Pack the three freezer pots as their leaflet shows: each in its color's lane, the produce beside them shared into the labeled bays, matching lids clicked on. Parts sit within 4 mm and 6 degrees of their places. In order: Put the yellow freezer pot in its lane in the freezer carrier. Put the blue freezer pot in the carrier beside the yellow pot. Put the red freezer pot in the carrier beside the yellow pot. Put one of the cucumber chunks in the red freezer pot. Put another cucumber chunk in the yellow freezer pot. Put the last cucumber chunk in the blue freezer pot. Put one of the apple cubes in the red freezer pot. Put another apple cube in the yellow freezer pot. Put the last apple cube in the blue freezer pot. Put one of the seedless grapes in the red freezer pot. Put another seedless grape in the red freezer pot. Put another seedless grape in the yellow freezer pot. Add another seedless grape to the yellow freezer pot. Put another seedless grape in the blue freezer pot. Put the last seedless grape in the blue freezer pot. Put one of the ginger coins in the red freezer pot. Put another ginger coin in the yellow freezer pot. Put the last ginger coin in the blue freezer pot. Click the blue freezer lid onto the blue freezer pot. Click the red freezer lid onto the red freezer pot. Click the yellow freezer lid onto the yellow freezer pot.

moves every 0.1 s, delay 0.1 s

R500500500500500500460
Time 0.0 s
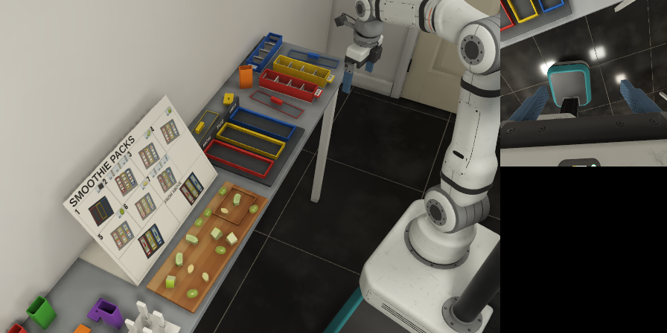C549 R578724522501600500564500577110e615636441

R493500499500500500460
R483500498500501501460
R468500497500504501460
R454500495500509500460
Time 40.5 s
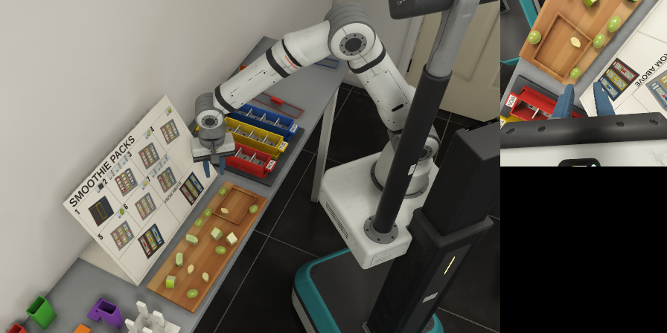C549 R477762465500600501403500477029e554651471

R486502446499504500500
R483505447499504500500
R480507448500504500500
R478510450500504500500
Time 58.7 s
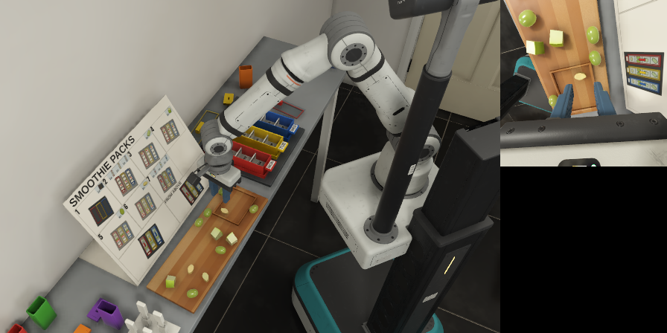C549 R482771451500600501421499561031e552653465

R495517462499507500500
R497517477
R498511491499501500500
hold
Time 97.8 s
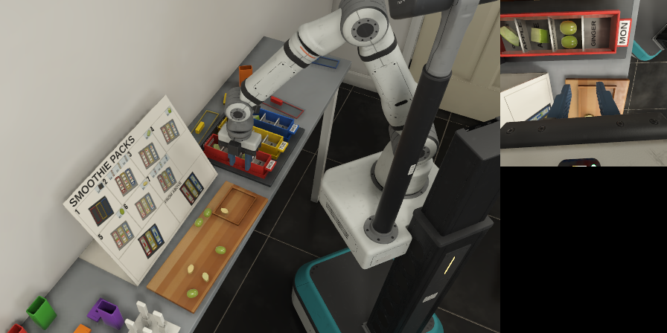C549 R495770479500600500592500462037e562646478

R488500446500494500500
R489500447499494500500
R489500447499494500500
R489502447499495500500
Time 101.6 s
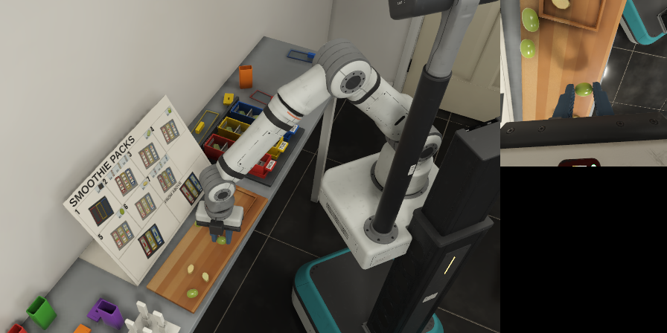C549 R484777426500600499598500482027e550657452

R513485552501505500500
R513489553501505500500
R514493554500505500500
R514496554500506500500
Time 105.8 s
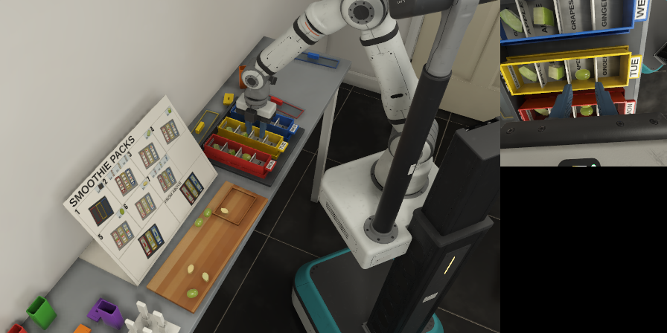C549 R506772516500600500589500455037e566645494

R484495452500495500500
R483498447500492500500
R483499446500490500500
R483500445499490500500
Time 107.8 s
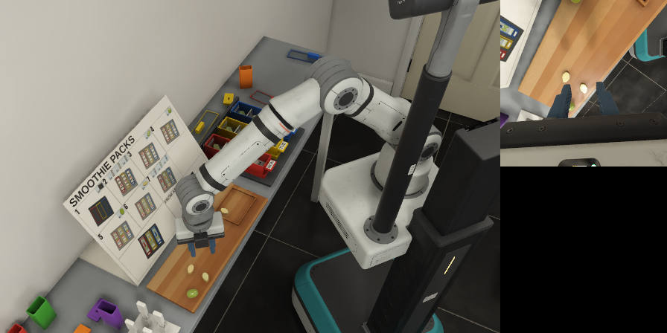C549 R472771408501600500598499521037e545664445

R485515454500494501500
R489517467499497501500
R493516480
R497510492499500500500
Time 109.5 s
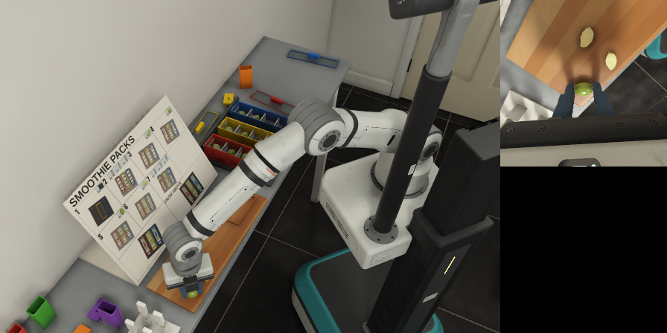C549 R466785390500600500596500529027e537681432

hold
R500492501
R501482503
R504474511
R507474522500501500500
R512477536500504500500
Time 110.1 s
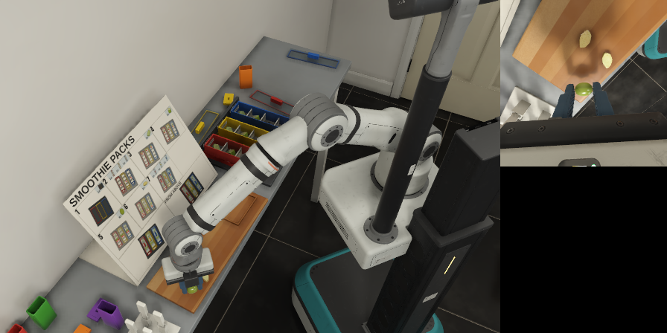C549 R467779392500600500596500529027e538678434

R515481547500506500500
R518485553500508500500
R518489555501510500500
R518493555501511499500
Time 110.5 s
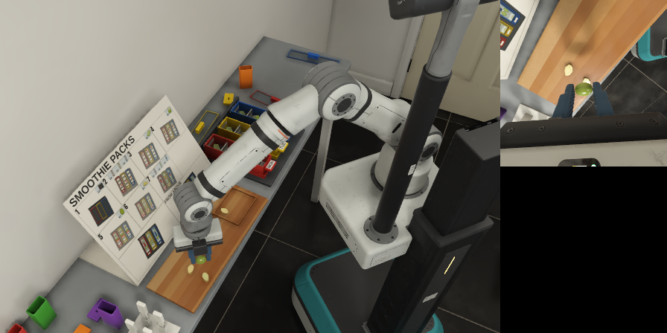C549 R472771409500600499598501521027e545665445

R518496556500511499500
R518499556500510500500
R518500556501510500500
R519500555501510500500
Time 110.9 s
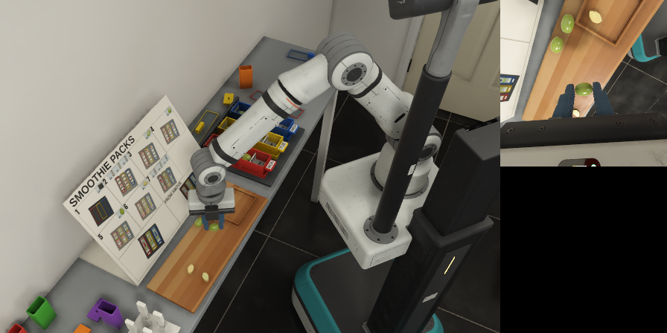C549 R480770432500600499600500506027e551655456

R518500556500510499500
R518499556500510500500
R518499556501511500500
R519500555501511500500
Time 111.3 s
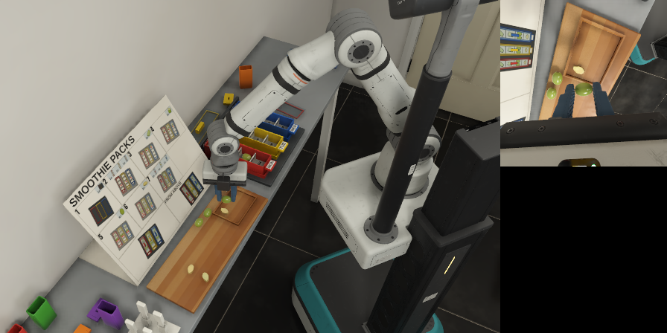C549 R487769455500600499600500492027e557649467

R518500555501510500500
R518500556500510500500
R518500556500510499500
R518500556501511499500
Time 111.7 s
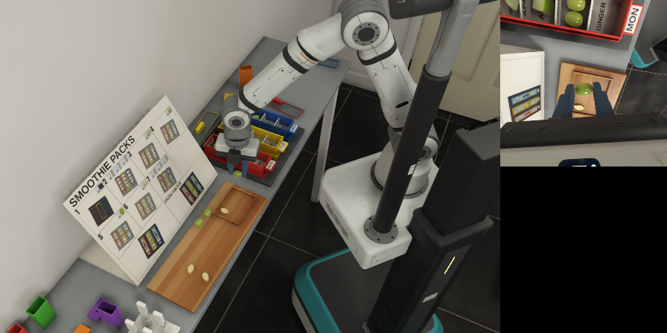C549 R494769477500600499597500477027e562646477

R518500555501510500500
R518500555501510500500
R519500556500510500500
R518502555501508500500
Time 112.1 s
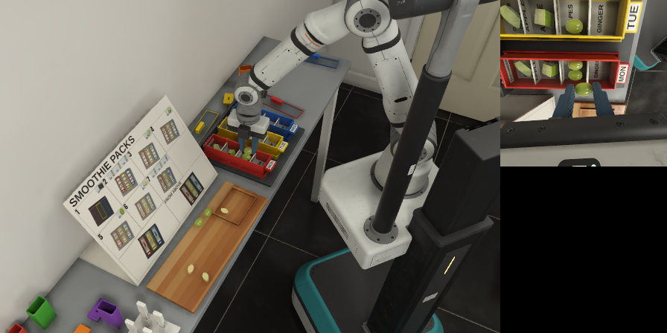C549 R502770500500600499593500463027e566644486

R516504552501506500500
R513506540
R508508526
R504505512
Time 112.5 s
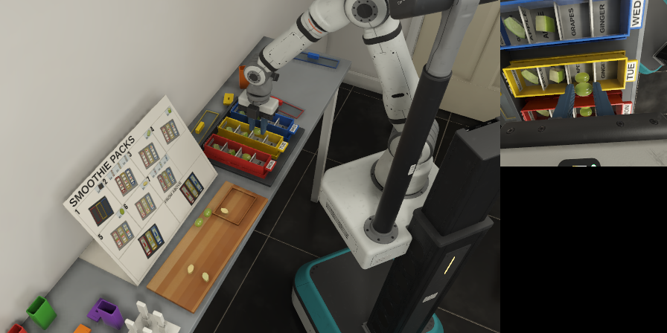C549 R508771521500600499589500455027e568645495

R501502504
hold
hold
R499506499
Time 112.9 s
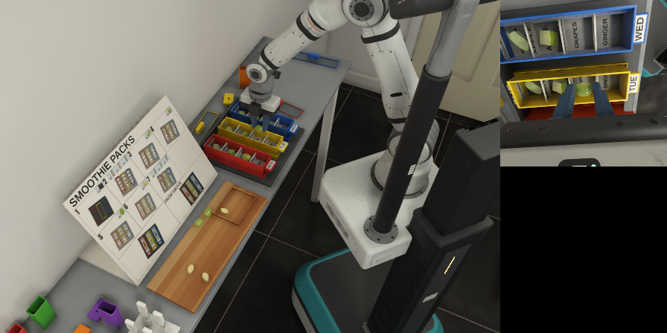C549 R509772524500600500589500455027e567645496

R499512500
R500516500
R500515500500500500503
R500511500
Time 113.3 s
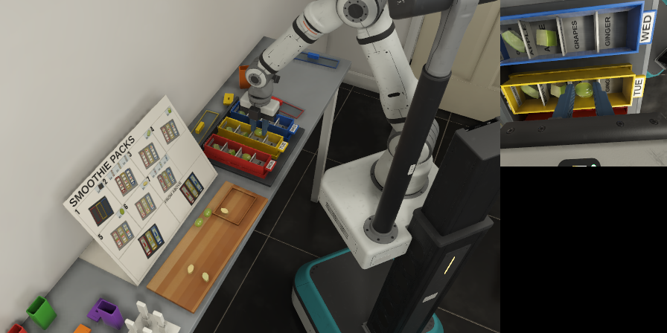C549 R509777524500600500589500455027e564647498

R500505500
hold
hold
hold
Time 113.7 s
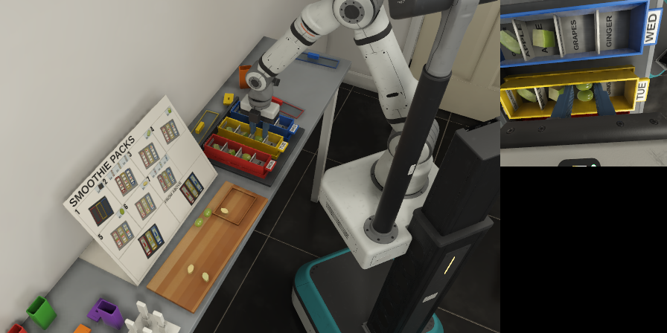C549 R509779524500600500589500455030e563648499

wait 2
R500495500
R500490500
R500484500
R499482498
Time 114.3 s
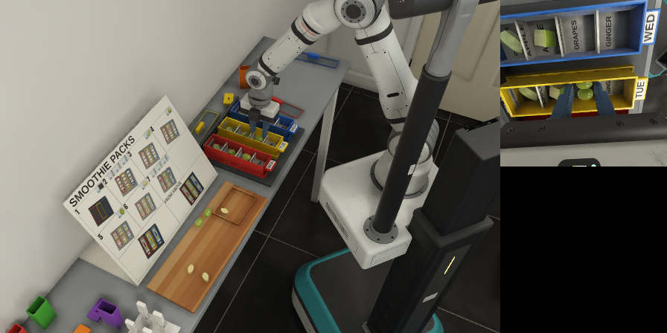C549 R509778524500600500589500455030e564647498

R492483488500497500500
R485487476500492500500
R476491462500481500500
R471495454500470500500
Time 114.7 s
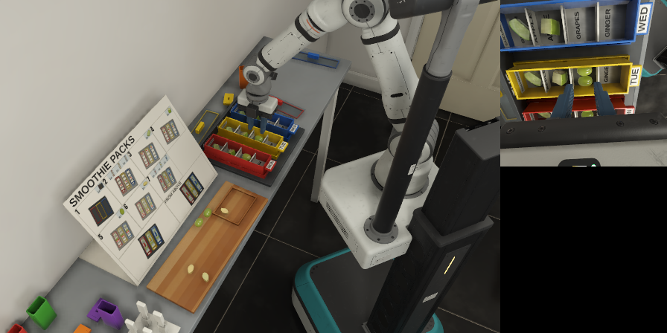C549 R506771519500600500591500460030e566645494

R467498449500462500500
R467500448500460500500
R467500449499459500500
R468500449499459500500
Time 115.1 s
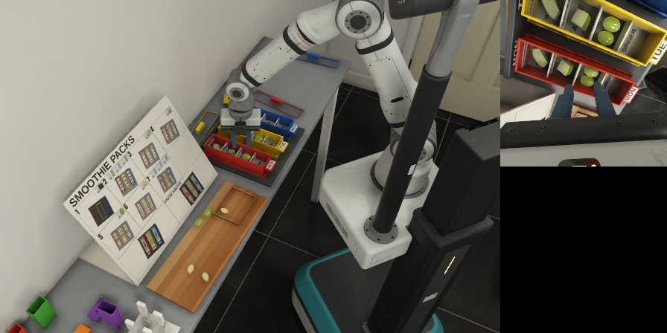C549 R494770500500600501600500507030e561647486

R467500449499459500500
R467501449500459500500
R467503449500460501500
R468506450499460501500
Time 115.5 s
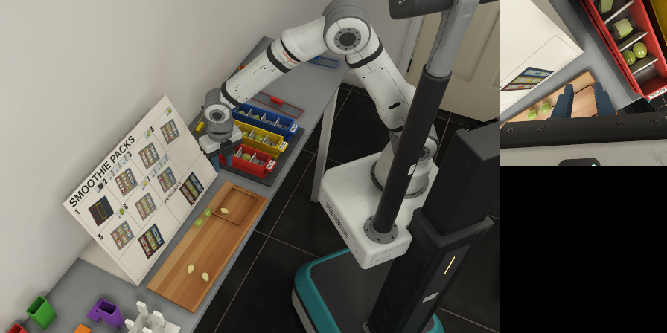C549 R481770479501600500580499560030e552652477

R469511451499463500500
R471515455500469500500
R479518467500480500500
R488517481499490501500
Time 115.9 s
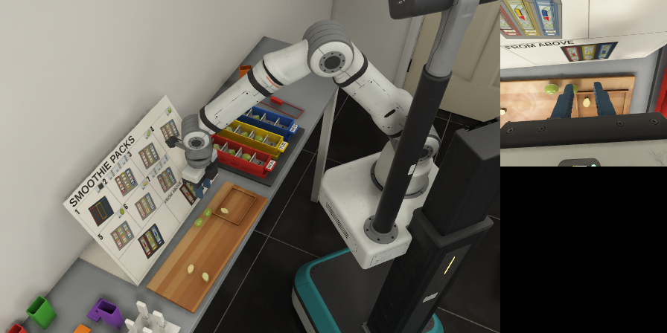C549 R468774459501600500540499592030e542660468

R495510493499497501500
R498503498
R500500500
hold
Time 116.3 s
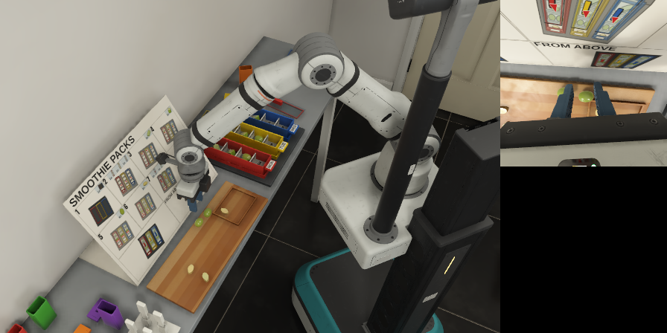C549 R465779454500600500531500595030e539664465

hold
hold
R501503501500500500503
R501507502
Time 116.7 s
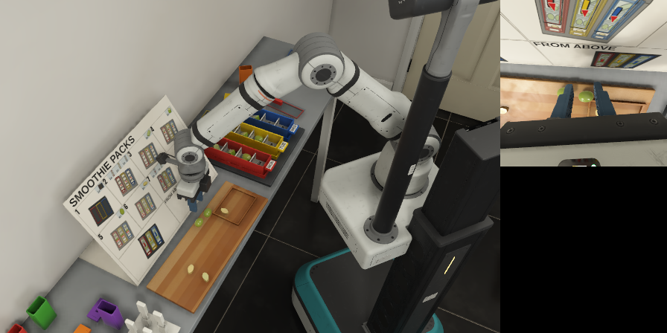C549 R465779454500600500531500595030e539664465

R501512502
R501513501
R501512500
R500508499
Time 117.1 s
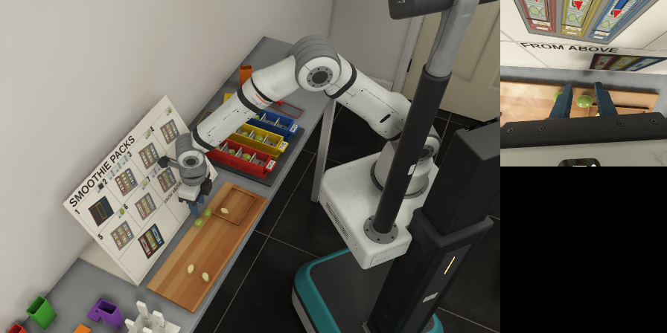C549 R465783454500600500531500595033e537666465

R502505499
R504503499
R506501498
R506500498
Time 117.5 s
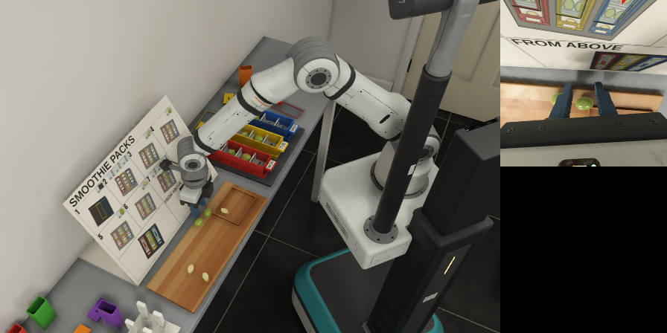C549 R466786454500600500531500595033e537666465

R506500498
R506499498
R507499497
R507499497
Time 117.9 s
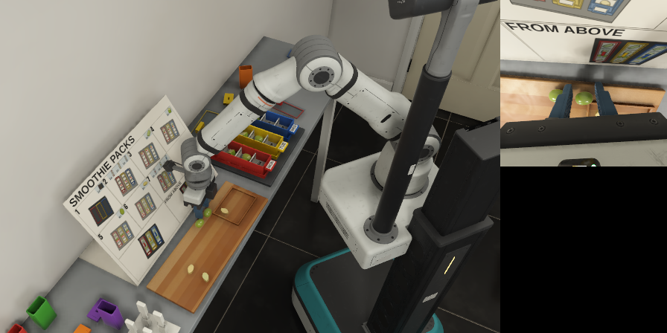C549 R469785453500600500531500595033e538665464

R507500498
R506500498500500500493
R505500499
R503500499
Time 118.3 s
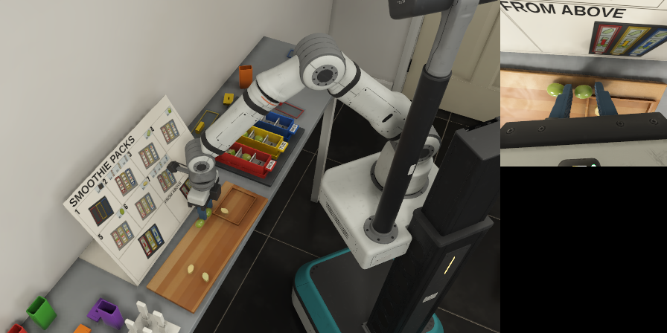C549 R472785452500600500531500595033e539664464

hold
R500500500500500500497
R500500500
hold
R500500500500500500496
R500500500500500500509
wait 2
R500491500
R501483501
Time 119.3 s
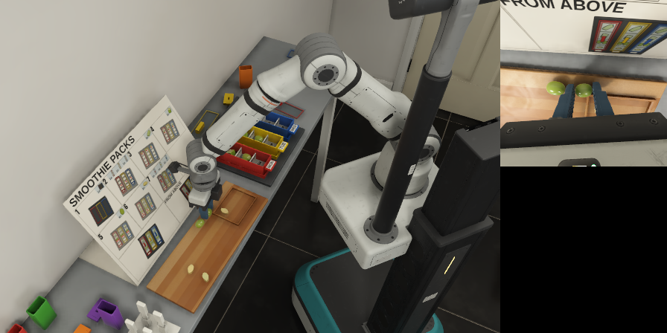C549 R472785452500600500531500595027e540663464

R504476506500499500500
R508476515500496499500
R514477527500490500500
R520480538500484500500
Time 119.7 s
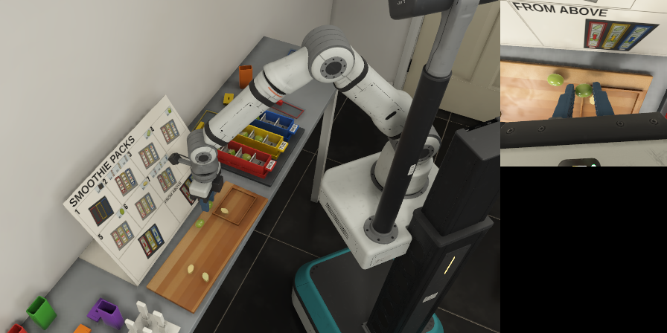C549 R473777454500600500529500596027e544659466

R524484545500478500500
R525489548501475500500
R525493549501474500500
R526495549501473500500
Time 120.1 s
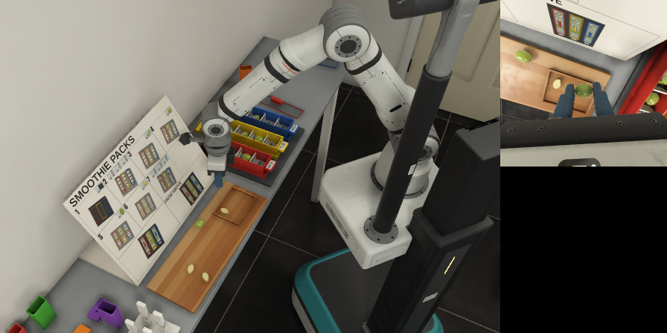C549 R482771472500600499501501600027e553651474

R526497550501473499500
R526499550501473499500
R525500550500473500500
R526500549500473500500
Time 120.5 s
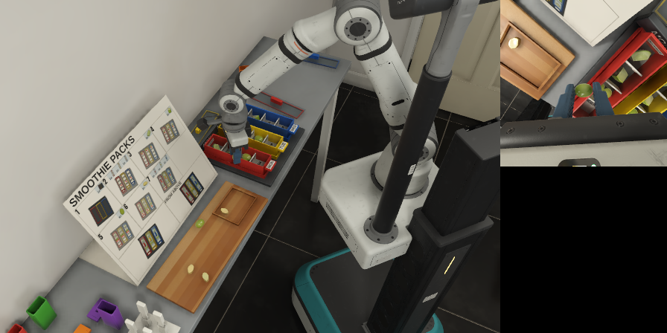C549 R492769492500600500464500593027e560647483

R526500549501473500500
R525500549501473500500
R525500550501473500500
R526500550501474500500
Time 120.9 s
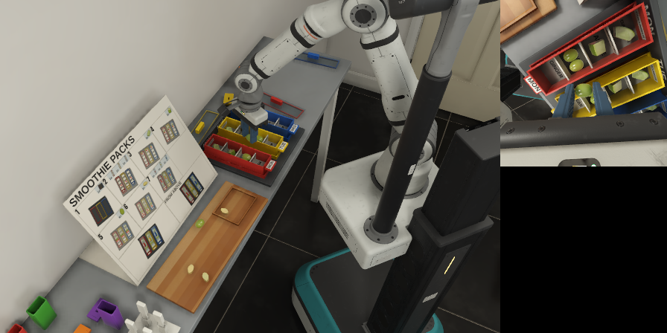C549 R503769512500600500432500574027e566645491

R525502548501477500500
R524504545501482500500
R518507534501489500500
R512508522501495500500
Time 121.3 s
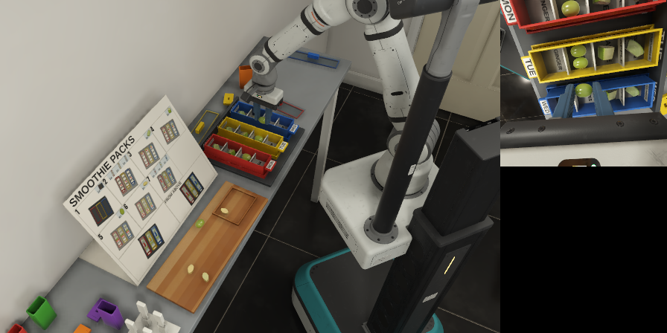C549 R513770532500600500413500548027e570645499

R505505510
hold
hold
R500500499
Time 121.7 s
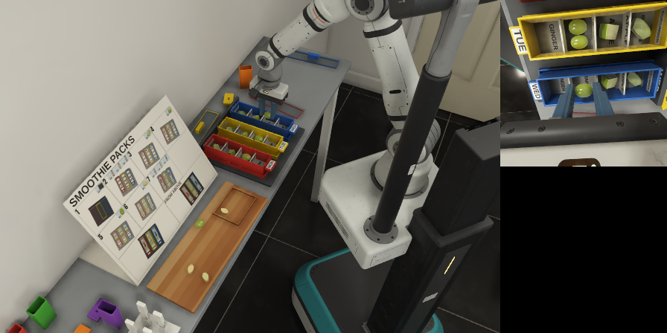C549 R516772538500600501410499544027e570646502

hold
hold
R500506500
R500513500
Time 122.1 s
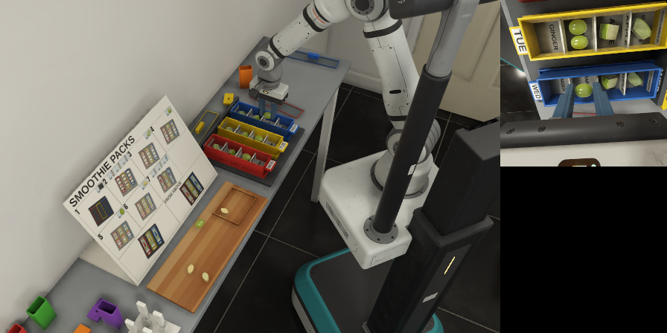C549 R516772538500600501410499545027e570646502

R500517500
R500516500500499500510
R500511500
R500505500500500500500
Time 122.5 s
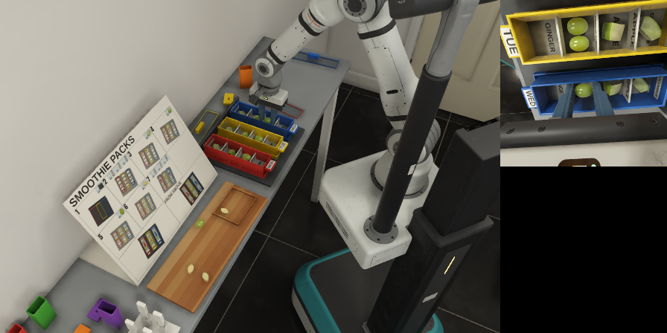C549 R516779538500600500410500544027e566648504

hold
R500500500
R500500500500500500493
hold
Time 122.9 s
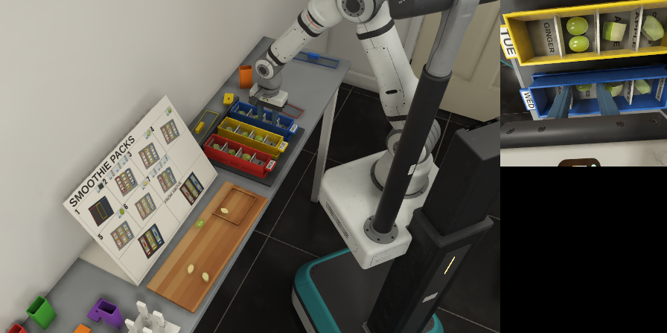C549 R516780538500600500410500544037e566648505

hold
hold
hold
R500495500
R500489500
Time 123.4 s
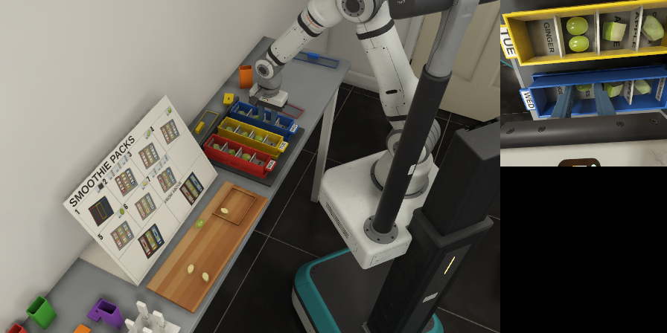C549 R516780538500600500410500544030e566648505

R500484500
R499482498500500500507
R493483488500498500500
R487487475500496500500
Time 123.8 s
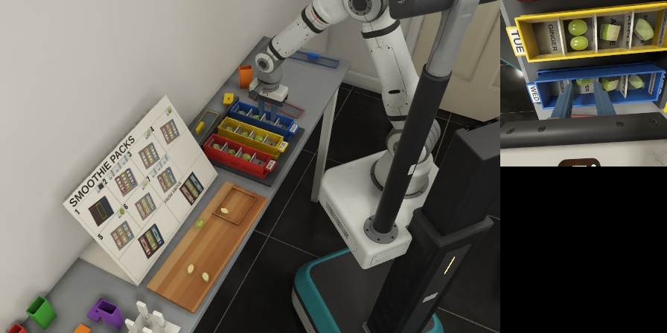C549 R516773537500600500410500544030e569646503

R480491460500489500500
R476495451500482500500
R473498447499477500500
R473500446499475500500
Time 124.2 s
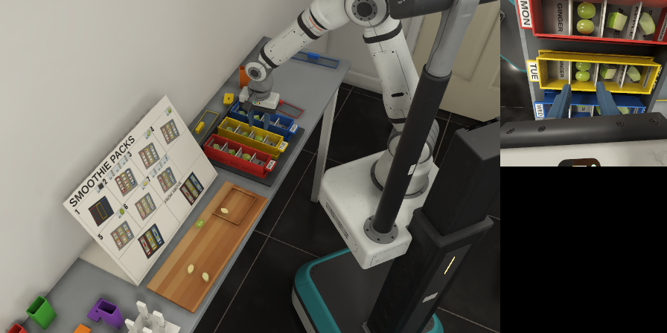C549 R507770521500600501404500527037e568645495

R473500446500473500500
R473500446500473500500
R472500446499473500500
R472500446499473500500
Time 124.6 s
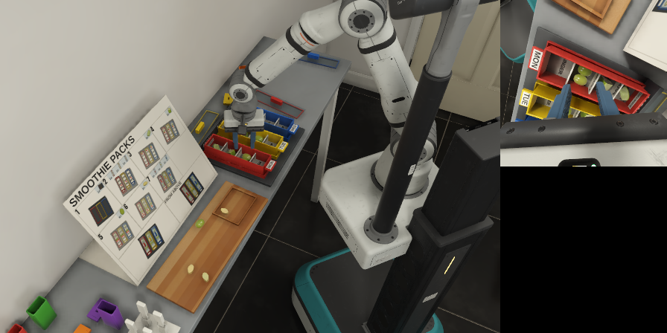C549 R497770498500600501401500490037e563646486

R472500446499473500500
R473500446500473500500
R473500447500473501500
R473501447499473501500
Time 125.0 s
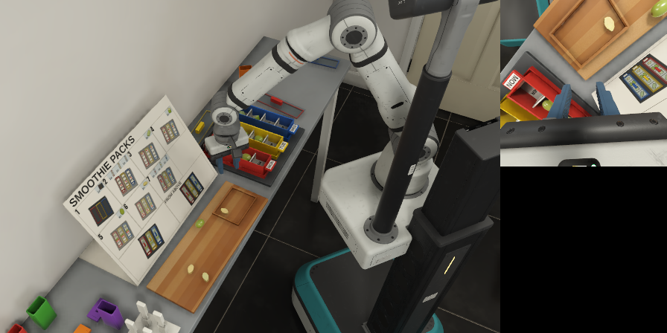C549 R485770477500600501412501453037e556649477

R473503446499473500500
R472506447499474500500
R474510449500478500500
R477514454499482501500
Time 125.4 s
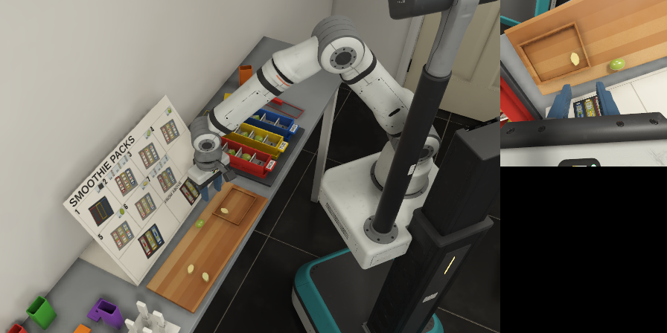C549 R474772455500600500435501424037e548655467

R483517466499489501500
R489517480
R495511492500499500500
hold
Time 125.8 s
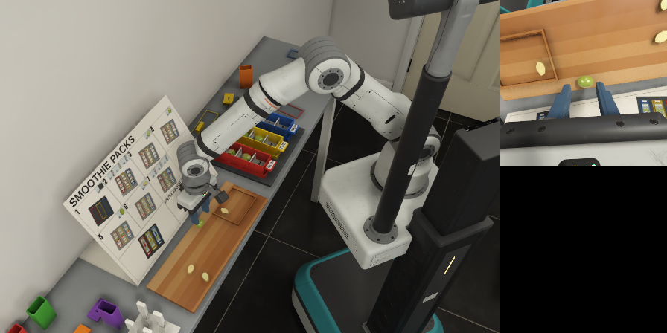C549 R468778442500600500446500416037e541663460

hold
hold
hold
R499506501500502500500
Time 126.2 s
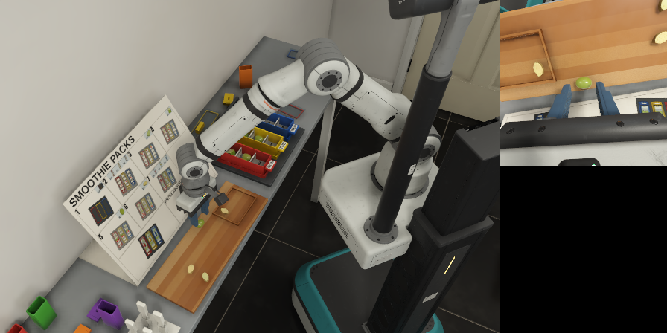C549 R468779442500600500446500416037e540664459

R499512501500504500500
R499516501
R500515500500501500489
R500510500
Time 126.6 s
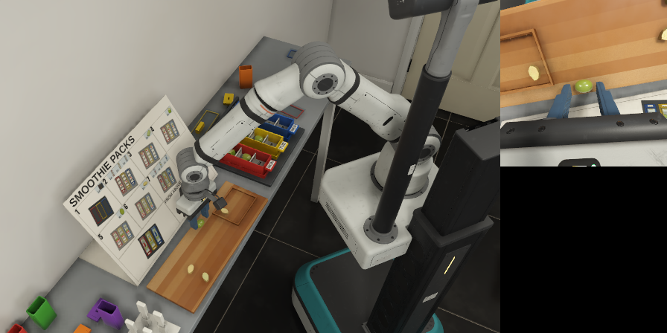C549 R468784442500600500443500418037e538665459

R500505500
hold
hold
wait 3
R501491500
